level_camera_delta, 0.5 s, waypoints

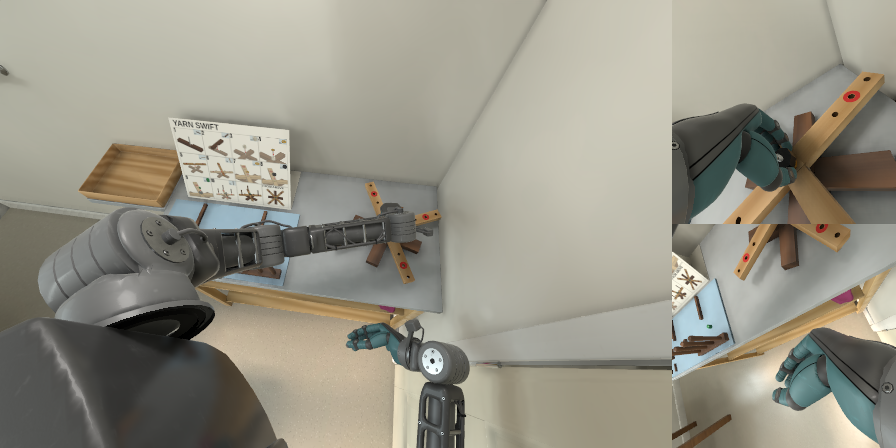R 42 706 49, -94 33 -12, 22 80 55, 10, tips 15 34 125, 21 59 125, 4 59 125, -12 60 122. L 185 792 418, -1 100 1, -2 1 -100, 23, tips 16 -30 124, 24 -67 125, 6 -70 124, -10 -43 56. Base. Head 61 62. Camera 878, 0 88 47, 100 0 0

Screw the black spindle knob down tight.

R500500500t500500499i500500500m500500500r500500500 L496508500499533500485t503463482i497519494m500517494r500499500 B500500500 E500500
